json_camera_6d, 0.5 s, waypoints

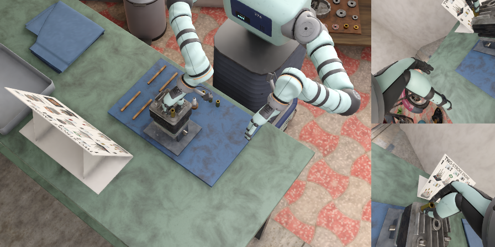R -42 -42 1711, 1 49 87, -93 33 -18, 6, tips 14 27 105, 13 54 105, 5 38 58. L 232 14 1626, 2 48 88, 75 -59 31, 81, tips 13 7 104, 17 -86 105, 3 -86 105. Base. Camera 1719, -2 -48 -87
{"right": {"position": [-0.042, -0.042, 1.711], "rotation": [0.371, 0.808, -0.457, -0.929, 0.326, -0.177], "gripper": 0.006, "thumb": [0.014, 0.027, 0.105], "index": [0.013, 0.054, 0.105], "middle": [0.005, 0.038, 0.058]}, "left": {"position": [0.232, 0.014, 1.626], "rotation": [-0.661, -0.652, 0.372, 0.750, -0.585, 0.308], "gripper": 0.081, "thumb": [0.013, 0.007, 0.104], "index": [0.017, -0.086, 0.105], "middle": [0.003, -0.086, 0.105]}, "base": [0.000, 0.000, 0.000]}

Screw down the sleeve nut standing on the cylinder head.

{"right": {"position": [-0.042, -0.042, 1.711], "rotation": [0.371, 0.808, -0.457, -0.929, 0.326, -0.177], "gripper": 0.001, "thumb": [0.002, 0.031, 0.104], "index": [0.025, 0.049, 0.104], "middle": [0.005, 0.038, 0.058]}, "left": {"position": [0.232, 0.014, 1.626], "rotation": [-0.661, -0.652, 0.372, 0.750, -0.585, 0.308], "gripper": 0.080, "thumb": [0.013, 0.008, 0.104], "index": [0.017, -0.086, 0.105], "middle": [0.003, -0.086, 0.105]}, "base": [0.000, 0.000, 0.000]}
